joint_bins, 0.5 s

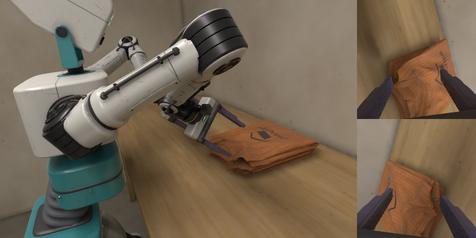R joints 121 29 -124 133 -132 73 16, 495 -118 951, 76 -1 -65, -65 -17 -75, 95. L joints 120 29 -123 133 -134 73 16, 496 106 948, 76 -3 -65, 63 -18 75, 94. Torso joints 307. Base. Camera 91 -731 1284, 32 89 -32, 92 -37 -10

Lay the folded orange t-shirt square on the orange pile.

156 144 136 108 197 97 26 255 158 141 135 108 199 94 25 255 128 128 128 128
